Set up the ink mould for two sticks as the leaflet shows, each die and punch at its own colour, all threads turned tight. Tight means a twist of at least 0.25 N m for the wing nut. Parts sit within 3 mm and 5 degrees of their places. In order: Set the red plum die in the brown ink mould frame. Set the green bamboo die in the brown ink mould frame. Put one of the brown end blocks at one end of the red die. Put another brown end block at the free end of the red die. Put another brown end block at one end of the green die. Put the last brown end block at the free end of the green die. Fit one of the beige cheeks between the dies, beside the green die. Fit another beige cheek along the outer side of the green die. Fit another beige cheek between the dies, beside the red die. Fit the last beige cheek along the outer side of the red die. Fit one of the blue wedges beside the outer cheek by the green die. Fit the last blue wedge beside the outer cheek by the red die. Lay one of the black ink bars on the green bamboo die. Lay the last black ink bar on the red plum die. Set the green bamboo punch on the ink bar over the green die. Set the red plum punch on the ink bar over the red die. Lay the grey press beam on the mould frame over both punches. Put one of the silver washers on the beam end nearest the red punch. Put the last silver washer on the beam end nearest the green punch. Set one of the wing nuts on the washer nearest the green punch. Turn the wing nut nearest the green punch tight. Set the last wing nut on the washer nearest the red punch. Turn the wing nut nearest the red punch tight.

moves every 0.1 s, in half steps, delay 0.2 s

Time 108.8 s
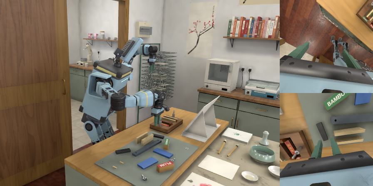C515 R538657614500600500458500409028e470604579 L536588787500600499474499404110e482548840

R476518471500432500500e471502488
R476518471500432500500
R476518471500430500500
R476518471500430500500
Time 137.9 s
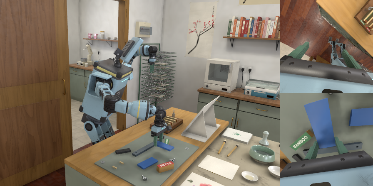C515 R538669567500600500438500421053e462606575 L537590790501600491481491402110e480554845

L513522517480486499500e498558530
L517524513476486499500e502566530
L518528507474486501500e509570526
L522534497474486503500e517574521
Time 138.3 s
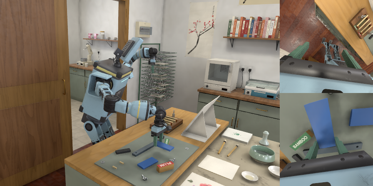C515 R538669567500600500438500421053e462606575 L540594794504597475491476403110e480567851

L525534487474490503500e525578517
R500498500 L527534477474492503500e535582510
L528532464476496505500e544578502
L531530450476498507500
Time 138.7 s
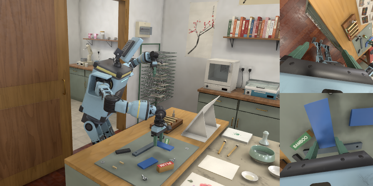C515 R538669567500600500438500421053e462606575 L546601791504590457500456410110e485584855

L531528438478502507500e563570485
L528522426482504507500e567558476
L525514416484508505500e576546464
L521510409488510505500e578538458
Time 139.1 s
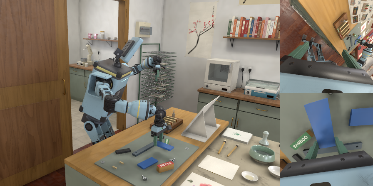C515 R538668567501600500438500421053e462606575 L552607778499582443502443418110e499599851

L517502403492510504500e577522452
L511500399496512502500e577510446
L505496400498514500500e573500442
L499492404502514500500e567490442
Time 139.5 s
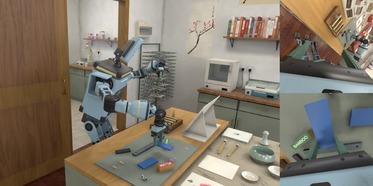C515 R538669567500600500438500421053e462606575 L555608757491578438498438422110e516605841

L493490408504512498500e561482441
L489490414506512496500e555476441
L486490423508510496500e547470443
L484494431510508495500e539470448
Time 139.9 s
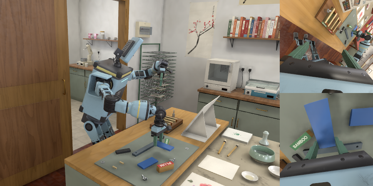C515 R538669567500600500438500421053e462606575 L554606736486580442488440421110e530601827

L485492441508508494500e531468452
L485494449508508494500e524470461
L488496459508506494500e520474463
L490496468506504496500e514478471
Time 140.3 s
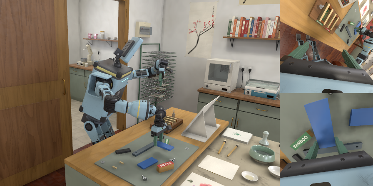C515 R538669567500600500438500421053e462606575 L551605723486585449481447418110e538594817

L493498476504502496500e509482479
L493500486504502498500e505488488
L496500494
L500500498500500500500
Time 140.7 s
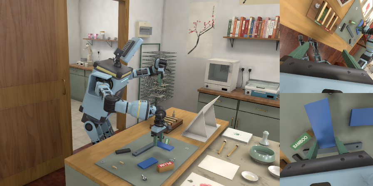C515 R538669567500600500438500421053e462606575 L549605717487587452477451416110e540590812

hold
hold
hold
R502492508498490502500
R505482518496478502500
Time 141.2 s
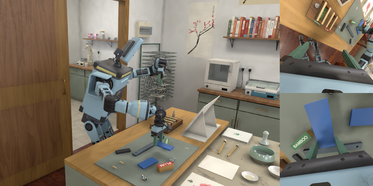C515 R538669567500600500438500421053e462606575 L549604717487587452477451416110e540590811

R510472534492462504500
R511468545488448505500
R513470553486438505500e516482505
R515474555486432505500e518482507
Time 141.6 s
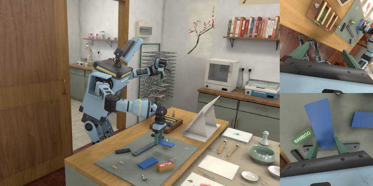C515 R539665573498600496457495410053e464604576 L549604717487587452477451416110e540590811

R519476557486430503500e518486507
R517476557486432501500
R517476557486432497500
R521474559486432495500
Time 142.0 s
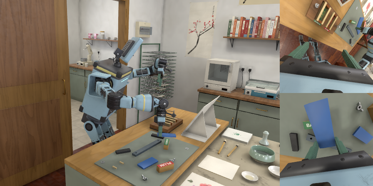C515 R543659585501599484507484402053e468601577 L549605717487587453477451416110e540590811

R521474559488432493500
R521476561488430493500
R521476561489432491500e504486502
R521476563491432488500e500486500
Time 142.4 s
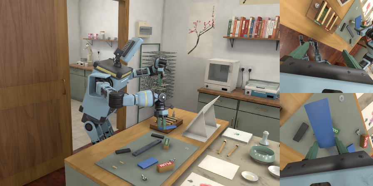C515 R547653598515596477554473421053e469600578 L549604717487587452477451416110e540590811

R522474565493432486500e496492498
R522476565493432486500e500496500
R522474565495430484500e496496498
R522474567497430484500e496498498 L500502498500500500483
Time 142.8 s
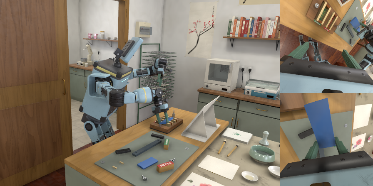C515 R552648612534592484583462460053e470597578 L549604717487587452477451416110e540590811

R520472569501432484500e496498498 L503504484496500500500
R518476571503432486500 L508510464492500502460
R516476569503432484500 L514516431486500503460
R516476569505432484500 L519522403482500505460
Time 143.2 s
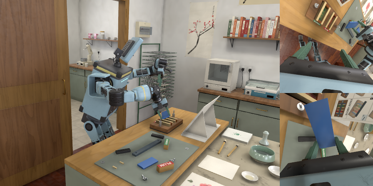C515 R557642627548587504587451507053e469597578 L549605715487586451478449417086e541591809

R514474571507430486500 L522526387478500505471
R512474571509430487500 L522526385476500505500
R512474571511430487500 L516528397480498505500e515528437
R510474570511430489500 L511530413484498503500
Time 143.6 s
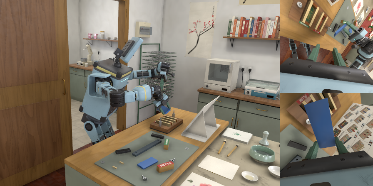C515 R560637642548581534566441546053e472599580 L553610693483578439480437425036e546598794

R508474566512434491500 L503530438490500501500
R505478560514440493500e548514533 L498532458
R502482544510456493500 L497524474
R500488528506472496500 L495516484
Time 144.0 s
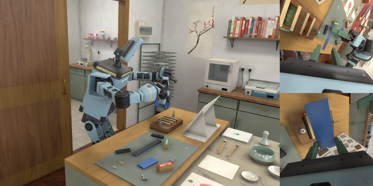C515 R562631657529574561533433566053e482603586 L554617676481571432481430431036e548602784

R499496514504486500500
R500500504
R500500498500500500500
hold
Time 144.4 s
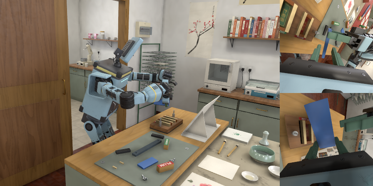C515 R562629663518570569519429568053e486604589 L554620673482571432481430431036e548603783

L500500500
hold
L500502498
L498506496
L493510490
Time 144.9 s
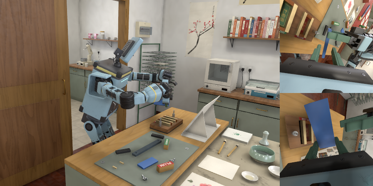C515 R562629662518571568518429568053e486604589 L554620673482571432481430431036e548604783

L491514484498498502500
L491518482
L491520482
L493518484
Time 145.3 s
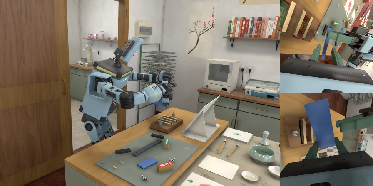C515 R562629662518571568519429568053e486604589 L552623670482570431483429432036e548605781

L497514488
L500508494
L500502498
hold
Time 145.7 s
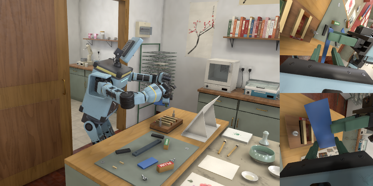C515 R562629662519571568519429568053e486604589 L551626668482570431483429432036e548607779

L500500500500500500473
hold
hold
hold
L500498500500500500495
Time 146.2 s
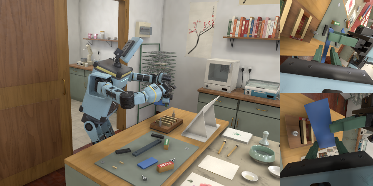C515 R562629662518571568519429568053e486604589 L551626668482570431483429432012e548607779

hold
hold
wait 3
R500500502498500500515
hold
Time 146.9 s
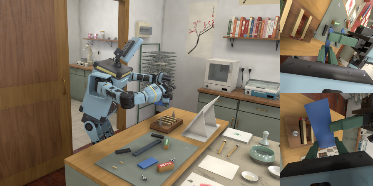C515 R562629662518570569519429568053e486604589 L551626668482571432483429432011e548607779

R500500500
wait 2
R500498498
R498492492 L500500500
R495480480
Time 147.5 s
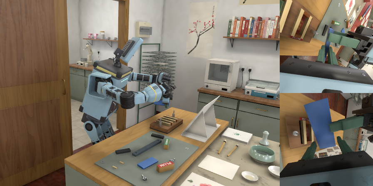C515 R562629662518571568519430569068e486603589 L551626668482571431483429432011e548607779

R490472464500504500500
R487472447498510500500
R482486425492520502500
R479508407486534505500e436480457
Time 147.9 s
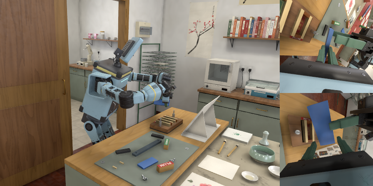C515 R560624655521571567521430568068e481602585 L551626668482570431483429432011e548607779

R476526395484546509500e423482456 L504502506504502500500
R472538389485552511500e424490462 L513506513512506497500
R470542385483554513500e424492468 L530516528526512491500
R470546383485554515500e435496476 L549534547541520486500
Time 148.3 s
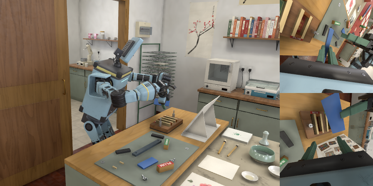C515 R556627636533578552543438566068e466598576 L552626669481572433482431430011e548606778

R469542381487556515500e441496481 L564540563551526479500
R468544384487556517500e447500485 L574546572557528475500
R466540384489556519500e457498490 L574542572555528473500
R464544386491556521500 L570546568551526473500
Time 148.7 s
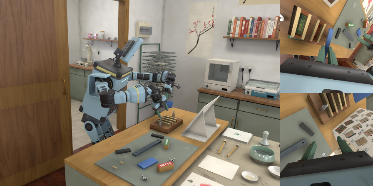C515 R549637610541587527573451547068e452598572 L563634680483591463462459417011e549597771

R464542386493556520500 L557546553539520476500
R462544386495554520500 L536554532525512483500
R462542386497554520500 L519552515512506491500
R462542388499556520500 L506552506e502516496
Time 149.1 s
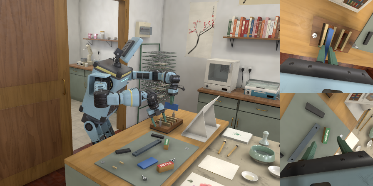C515 R541646585535594506593465513068e445599571 L577644692497600496443495418011e548595765

R462542390501556522500 L500542502
R460542390503556522500e512500501 L500528500500500498500
R460540392505556520500 L502516500
R462538394507556518500 L500508500
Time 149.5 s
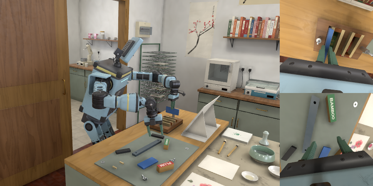C515 R532656560519598495594481472068e446600571 L578654694500600499442499419011e548598765

R464542400509552516500
R469546414509546514500
R477550437507534512500
R486552465504518506500
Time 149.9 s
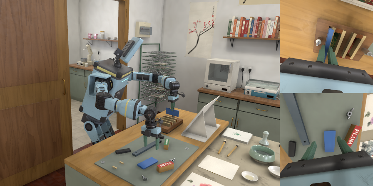C515 R523665537504600497577495436068e454603572 L578656693500600499442500419011e548599766

R495546484500508502500
R500532494
R500518498500500500500
hold
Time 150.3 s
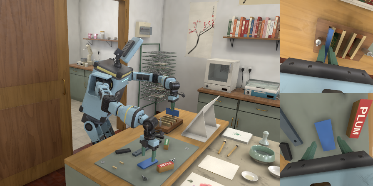C515 R521675530500600500567500426068e459607574 L578656693500600499442500419011e548599766

hold
hold
hold
hold
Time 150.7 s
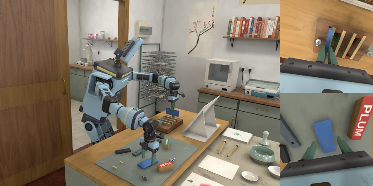C515 R521676530500600500567500426068e460608575 L578656694500600499442500419011e548599765

L498504500500502500500
L498508500
L498512500500502500500
L500512500
L500510500
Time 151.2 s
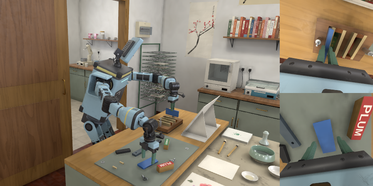C515 R521676530500600500567500426068e460608575 L578657693500600499441500419011e548600766

L500510498
L500510498
L500510500
L500510500
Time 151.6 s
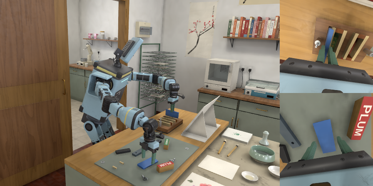C515 R521676530500600500567500426068e460608575 L578660693500600499441499420011e548601765

L500512500
L498512498
L498512498
L500510498
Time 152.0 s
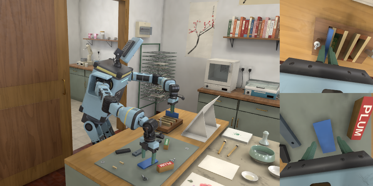C515 R521676530500600500567500426068e460608575 L578662693500600499441499420011e548602765

L500510500
L500510500
L500512500
L500512500
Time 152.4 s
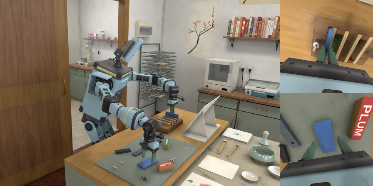C515 R521676530500600500567500426068e460608575 L578665693500600499441500420011e548604765

L500512500
L500510500
L500510500
L500512500
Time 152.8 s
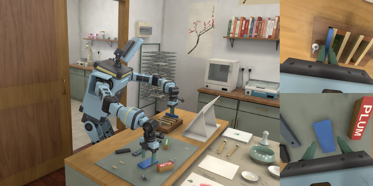C515 R521676530500600500567500426068e460608575 L578667693500600499441499420011e548605765

L500512500
L500510500
L500508500
L500506500
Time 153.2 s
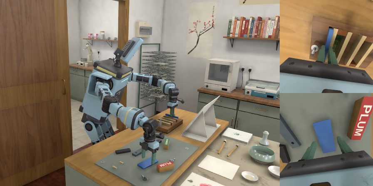C515 R521676530500600500567500426068e460608575 L578670693500600499441499420011e548607765

hold
hold
R508502508 L500502500500500500510
R517502515 L500500500500500500505
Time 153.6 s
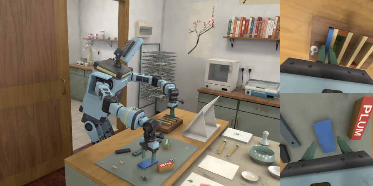C515 R521676530500600500567500426068e460608575 L578670693500600499441499420011e548607765

R525504525
R530506528 L500494500
R523516525 L500478500
R515522515e512504507 L498458500e502472502
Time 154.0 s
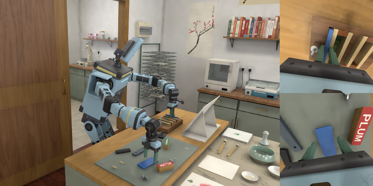C515 R526677535500600500567500426068e462608576 L578670693500600499441499420016e548607765

R506522506e508502506 L492430496496498504500e502462508
R502516500500500498480 L483408491488494509519e503460516
L469398482475486515500e504470534
R500502500 L455392474461478524517e503480548
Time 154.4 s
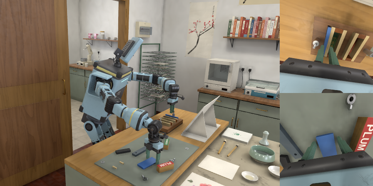C515 R527682537500600500567500426060e464609577 L576656692497600495442494418019e548600767

L442392467451474529500e501496560
R500500502 L440388463445472527500e500504564
R500490500500500500492 L442394463445472525500e497514562
R500474498 L448398465447474521500e495516556
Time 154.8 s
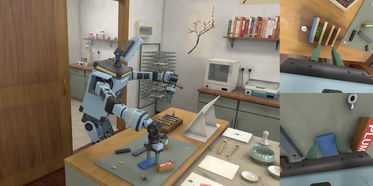C515 R528682537500600500567500426053e464609577 L565632686484590460462457418036e549598779

R500454500 L461424474459482516500e494514540
R500444500 L473452485475488511500
R500452498 L488478493488494505500
R500468500 L498496496
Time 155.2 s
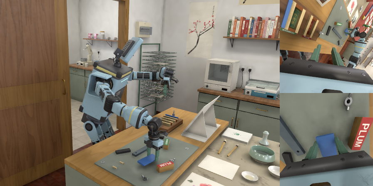C515 R528673537501600500568499426053e462605576 L556614680481572433481431431036e548600788

R500482500 L502500498498500500500
L500500500
R500500500
hold
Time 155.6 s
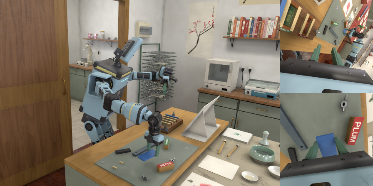C515 R527669537500600500568500426053e461604575 L556614680482570431482429432036e547600788

R500500502
R503490516502504502500
R508480534504508506500
R515468563508514508500
R521460593513520509500
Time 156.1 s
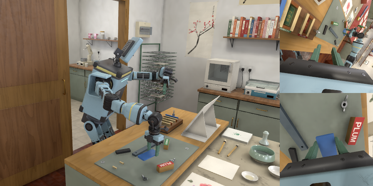C515 R528668539499600501566501425053e462603575 L555614680482571431482429432036e547600788

R524460611517526513500
R527464621519528513500e520488507
R529464625521528511500e522488507
R529464625521528511500e523492511
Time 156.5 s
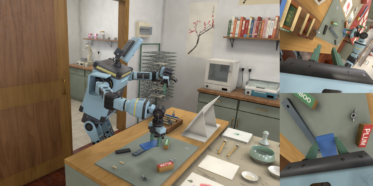C515 R533660560493599512552514416053e464601576 L555614680482570431482429432036e548600788

R529464625521528509500e525496511 L500498500
R531464626523528509500e527498513
R531466624522528507500e525500511
R533464624522528505500e523498511
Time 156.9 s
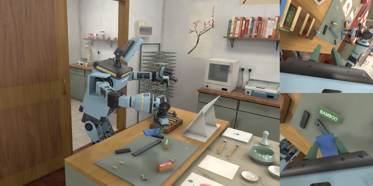C515 R540651590490595530529532410053e469600578 L555614680482571432482429432036e548601788

R531466624522528505500e523502513
R533462624522528503500e523502513
R533462624524528501500e523502513 L500502498
R535464624524528501500e521504513 L500504494
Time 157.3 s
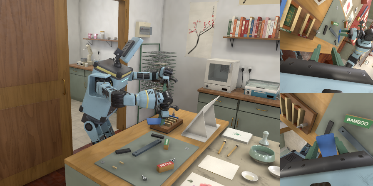C515 R546644614494589545512545412053e474599581 L555614680482571431482429432036e548600788

R535462622524528499500e525502515 L497506486
R535464620524528499500e525502517 L495516480
R534462616522528497500e527502519 L493520478
R534466606520526497500e525500519 L495520478
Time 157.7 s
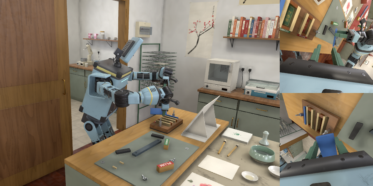C515 R554636641505580560494560420053e480600584 L555615678482571432482429432036e548601786

R524478581516520497500 L497520482
R517484551510512495500 L497510490
R509492524506506498500 L498506496
hold
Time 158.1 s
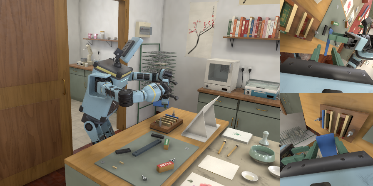C515 R560630661517572567482570430053e484600587 L554619674482570431482429432036e548603784

hold
hold
R500500500
hold
L498504496
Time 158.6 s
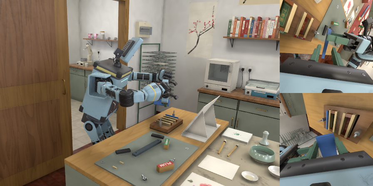C515 R561629663518571568482571432053e484600588 L554619673482570431482429432036e548603784

L496508492
L491514488
L489518485
L491520482
L493518482
